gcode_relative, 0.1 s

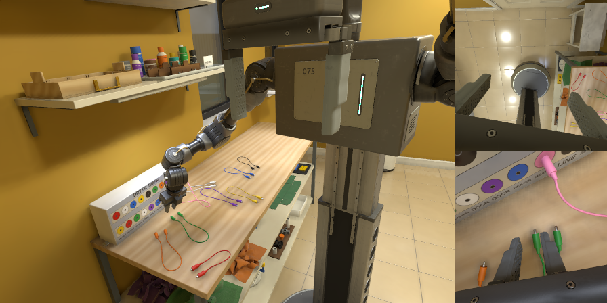R 319 -614 68, 0 -46 -89, -100 0 0, 27. L 574 129 641, 0 0 -100, 0 -100 0, 110. Base. Camera 819 290 717, -65 -66 -38, -69 72 -8

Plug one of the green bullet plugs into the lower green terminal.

T1 G91 G1 X-0.1 Y0.4 Z-0.7 A0.2 B0.0 C0.0 S27.3
